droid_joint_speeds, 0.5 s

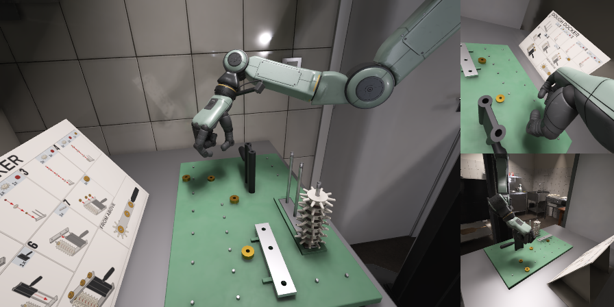R joints 20 28 76 34 -88 -55, 680 -81 132, -6 7 -100, 76 65 0, 18, tips 22 30 129, 23 83 131, 8 52 90, -13 49 79. Torso joints 816. Base. Camera 631 481 422, 2 -89 -46, -100 0 -4

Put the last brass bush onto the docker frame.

[0.03, 0.08, -0.30, 0.01, 0.18, -0.12, 0.84, 0.000, 0.000, 0.000, 0.000, 0.000, 0.000, 0.000, 0.000, 0.000, 0.000, 0.000, 0.000, 0.000, 0.000, 0.000, 0.000]
